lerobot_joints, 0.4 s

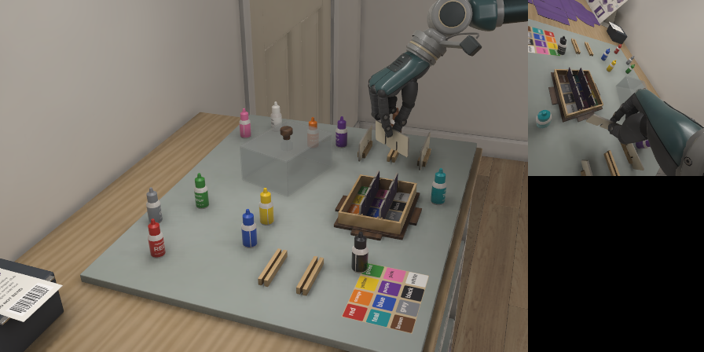R joints 78 94 -83 112 109 -50 -30, 438 -339 113, 1 5 -100, 76 65 4, 0, tips 15 39 124, 18 52 125, 6 44 65, -10 41 58, -21 40 52. Torso joints 631. Base. Camera 222 691 596, 37 -79 -48, -92 -40 -5
{"j1.pos": 77.8, "j2.pos": 93.9, "j3.pos": -83.1, "j4.pos": 112.3, "j5.pos": 108.5, "j6.pos": -49.8, "j7.pos": -30.1, "grip.pos": 0, "thumb_x.pos": 15.4, "thumb_y.pos": 38.7, "thumb_z.pos": 123.9, "index_x.pos": 17.5, "index_y.pos": 51.6, "index_z.pos": 125.4, "middle_x.pos": 6.2, "middle_y.pos": 43.9, "middle_z.pos": 64.6, "ring_x.pos": -10.0, "ring_y.pos": 40.5, "ring_z.pos": 57.7, "little_x.pos": -21.3, "little_y.pos": 40.4, "little_z.pos": 52.4, "t1.pos": 630.9, "forward.pos": 0.0, "left.pos": 0.0, "turn_left.pos": 0.0}

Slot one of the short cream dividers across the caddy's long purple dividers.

{"j1.pos": 77.8, "j2.pos": 89.5, "j3.pos": -82.0, "j4.pos": 109.5, "j5.pos": 118.1, "j6.pos": -56.8, "j7.pos": -48.0, "grip.pos": 0, "thumb_x.pos": 17.2, "thumb_y.pos": 48.7, "thumb_z.pos": 120.8, "index_x.pos": 18.6, "index_y.pos": 42.1, "index_z.pos": 121.7, "middle_x.pos": 6.2, "middle_y.pos": 44.3, "middle_z.pos": 62.7, "ring_x.pos": -10.2, "ring_y.pos": 42.8, "ring_z.pos": 55.7, "little_x.pos": -21.0, "little_y.pos": 40.8, "little_z.pos": 51.7, "t1.pos": 630.9, "forward.pos": 0.0, "left.pos": -0.1, "turn_left.pos": 0.0}
